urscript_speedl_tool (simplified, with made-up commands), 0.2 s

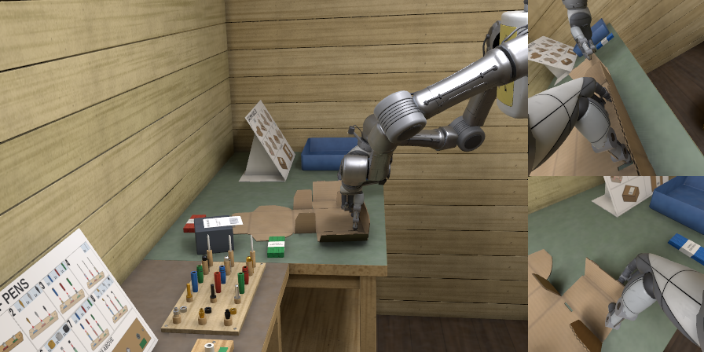R 253 658 2152, -33 82 -47, -33 37 87, 23, tips 15 24 122, 16 80 126, 7 47 80, -11 44 71. L 260 706 1912, 0 100 1, -2 1 -100, 72, tips 9 10 132, 17 -110 135, 6 -47 80, -11 -43 72. Base. Camera 720, -1 27 96, 100 5 0

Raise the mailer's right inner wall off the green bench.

right: speedl(in_tool([-0.086, 0.029, -0.007, -0.07, 0.42, -0.11]), a=5)
right: rq_move(197)
right: set_thumb([0.000, 0.000, 0.000])
right: set_index([0.000, 0.000, 0.000])
right: set_middle([0.000, 0.000, 0.000])
right: set_ring([0.000, 0.000, 0.000])
left: speedl(in_tool([0.000, 0.000, 0.000, 0.00, 0.00, 0.00]), a=5)
left: rq_move(114)
left: set_thumb([0.000, 0.000, 0.000])
left: set_index([0.000, 0.000, 0.000])
left: set_middle([0.000, 0.000, 0.000])
left: set_ring([0.000, 0.000, 0.000])
set_base([0.000, 0.000, 0.00])
